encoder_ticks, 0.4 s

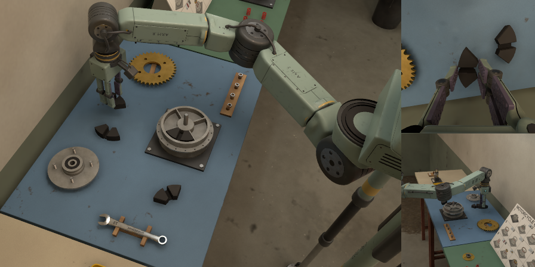R joints 33 97 -83 70 -87 99 -140, 850 20 74, 1 -1 -100, 5 100 -1, 35. Torso joints 618. Base. Camera 337 621 903, 23 -57 -79, -89 -46 8
2424,3149,1101,2842,1062,3169,459,35,618,0,0,2048

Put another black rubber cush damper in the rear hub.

2581,3197,1141,3086,1152,3185,503,32,618,0,0,2048
